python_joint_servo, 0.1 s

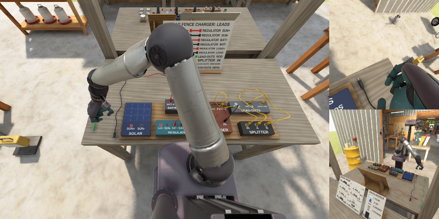R joints -36 44 26 88 9 44 -71, 296 451 1011, 4 -21 -98, -50 84 -21, 16, tips 17 25 106, 17 69 107, 6 44 74, -10 40 66, -21 39 60. Torso joints 776. Base. Head 0 62. Camera 6 156 1642, 47 0 -88, 0 -100 0
arm.servo_j([-0.625, 0.762, 0.461, 1.538, 0.160, 0.772, -1.234])
arm.gripper.move(0.016)
arm.move_thumb(0.017, 0.025, 0.106)
arm.move_index(0.017, 0.069, 0.107)
arm.move_middle(0.006, 0.044, 0.074)
arm.move_ring(-0.010, 0.040, 0.066)
arm.move_little(-0.021, 0.039, 0.060)
torso.move(0.776)
base.move(0.000, 0.000, 0.000)
head.move(-0.001, 1.081)

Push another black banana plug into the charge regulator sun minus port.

arm.servo_j([-0.558, 0.978, 0.597, 1.482, 0.156, 0.689, -1.530])
arm.move_little(-0.021, 0.039, 0.059)
